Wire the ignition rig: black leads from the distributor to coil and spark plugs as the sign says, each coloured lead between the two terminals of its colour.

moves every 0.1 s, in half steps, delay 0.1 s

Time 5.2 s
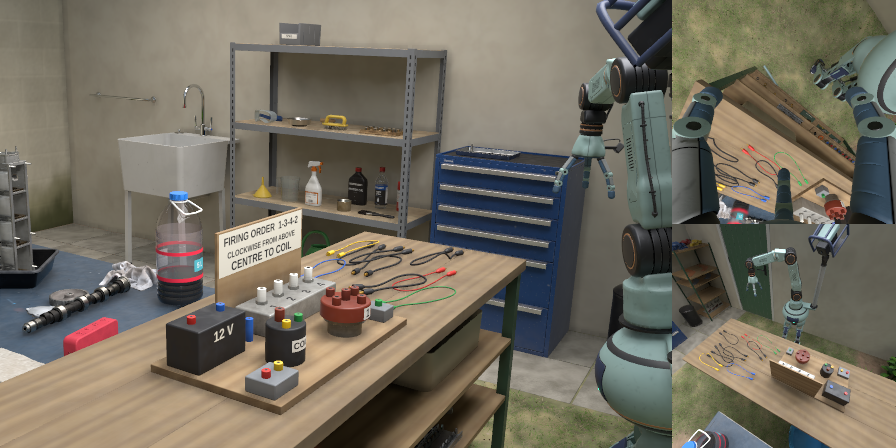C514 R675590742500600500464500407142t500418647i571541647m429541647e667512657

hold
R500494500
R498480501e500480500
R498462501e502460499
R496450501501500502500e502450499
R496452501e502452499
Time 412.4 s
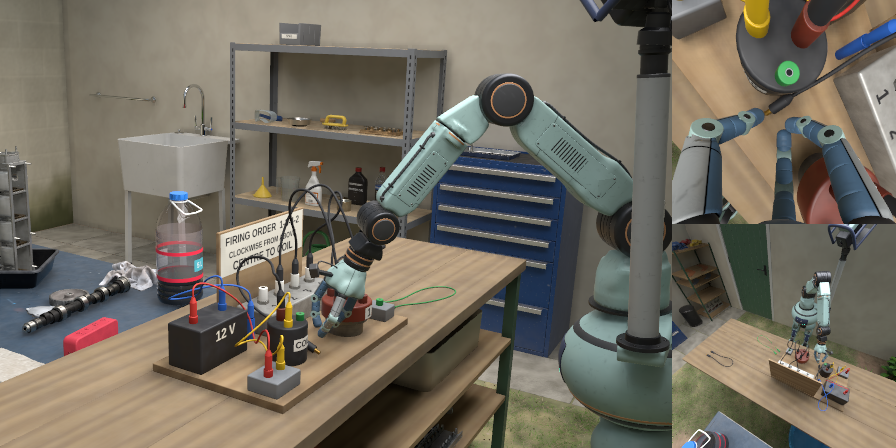C514 R498644612458591504499496600020t500466647i509505647m492505647e583524612

R491522499
R487532499
R487534501
R489528500
R494520500
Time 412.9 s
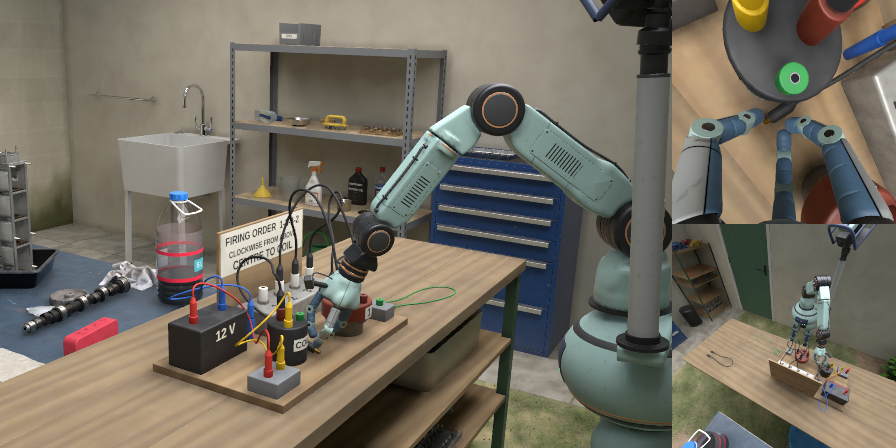C514 R496651612458591504499495600020t500466647i509505647m492505647e580528612

R496510500
hold
hold
hold
R500502500
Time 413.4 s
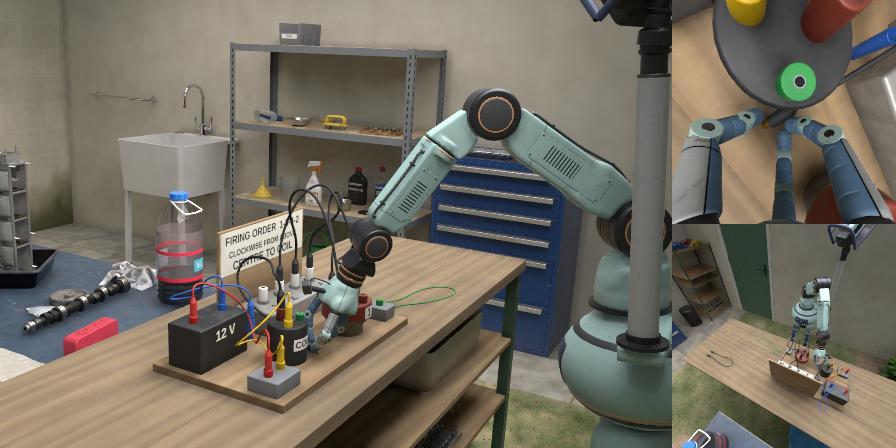C514 R495653612458591504499495600020t500466647i509505647m492505647e578531612

R498504501
R496506501
R494508502
R494510502
R496510501
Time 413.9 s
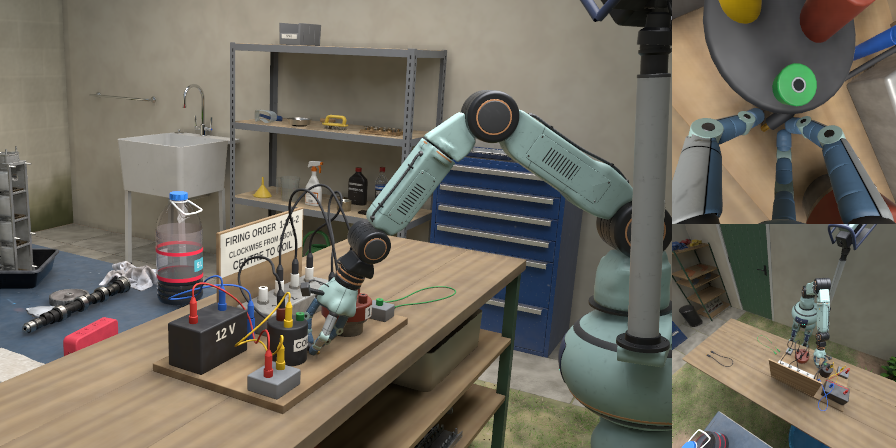C514 R494654612458591504499495600020t500466647i508505647m492505647e577532612

R497506499
R500500500i501499500
Rt500501500i501498500m499501501
hold
Ri501498500
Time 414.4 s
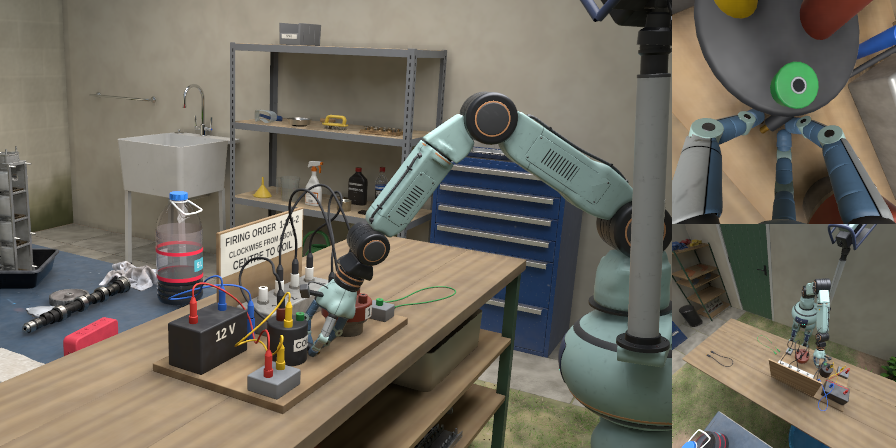C514 R494655612458591504499495600019t500466647i509505647m492505646e577533612

Rt500499500
Rm498501500
Rt500501500i499500500m501499500
R499500498t500505500i496498500m504497500
Rm504498500
Rt500505500i496497500m504498500
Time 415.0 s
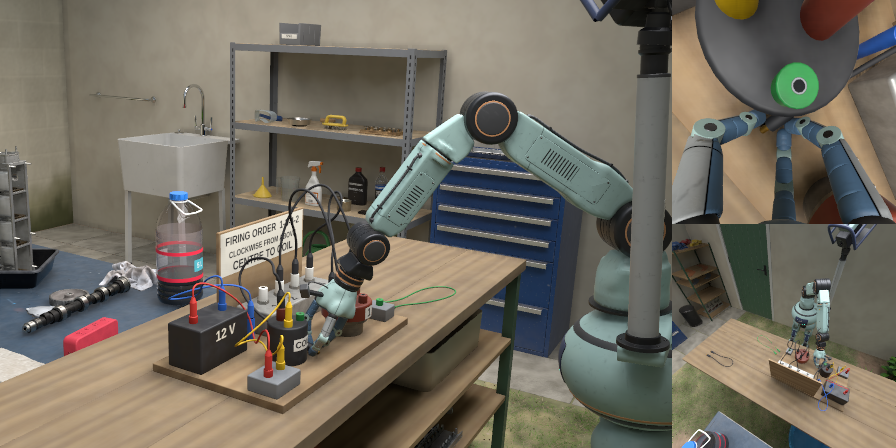C514 R494655612458591504499495600016t500469647i507505647m493504647e577533612

Rt500503499i496497497m505498497
Rt500507497i489493492m511494493
Rt500512495i484490488m516491488
Rt500512495i484490488m516492489
Rt500510497i486491491m514494492
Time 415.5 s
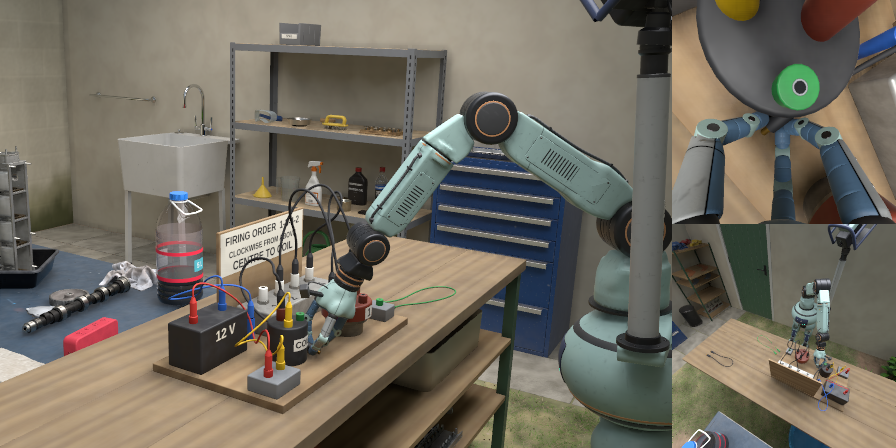C514 R494655612458591504499495600010t500472646i506504646m495500645e577533612

Rt500507498i488493493m511496494
hold
hold
R506500504500498500500
R514500509500494500500
R524500512500492500500
